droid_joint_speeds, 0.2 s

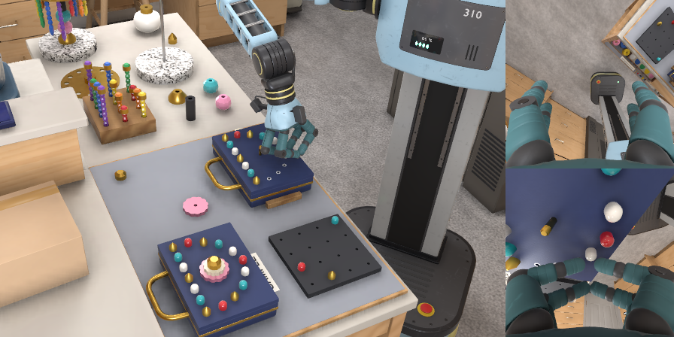R joints 91 79 -100 128 -88 64 65, 395 -221 67, 11 32 -94, -95 32 0, 9, tips 19 -13 106, 19 13 105, -19 8 108, -19 -7 108. L joints 145 38 -126 84 -50 98 -55, 475 233 342, 0 0 -100, 0 -100 0, 112, tips 19 66 131, 19 -66 131, -19 -66 131, -19 66 131. Torso joints 616. Base. Camera 1407 129 920, -71 -31 -64, -42 90 3

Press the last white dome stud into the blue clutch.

[0.10, -0.73, 0.10, -0.34, 0.03, 0.05, 0.51, 0.80, 0.000, -0.020, 0.013, 0.000, 0.025, 0.016, 0.000, 0.045, 0.006, 0.000, -0.046, 0.002, -0.02, -0.02, 0.00, -0.02, 0.00, 0.00, -0.01, 0.00, 0.000, 0.000, 0.000, 0.000, 0.000, 0.000, 0.000, 0.000, 0.000, 0.000, 0.000, 0.000, 0.001, 0.000, 0.000, 0.00]
